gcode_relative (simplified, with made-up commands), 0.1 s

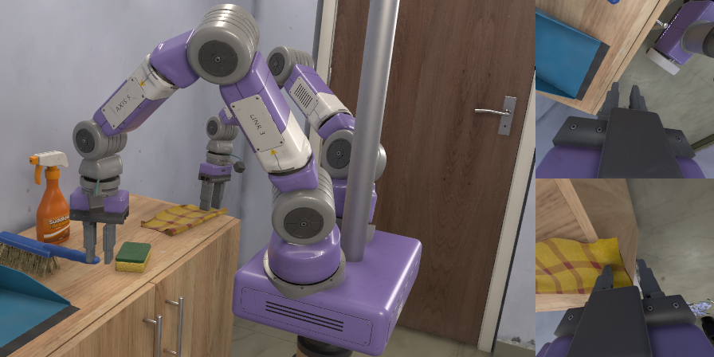R 472 -372 10, 2 16 -99, -15 -97 -16, 46. L 369 295 144, 0 0 -100, -93 -36 0, 22. Camera -289 1208 668, 33 -89 -31, -92 -38 8

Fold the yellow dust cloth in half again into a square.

T1 G91 G1 X0.3 Y1.1 Z-1.5 A7.2 B-0.9 C0.0 S46.3
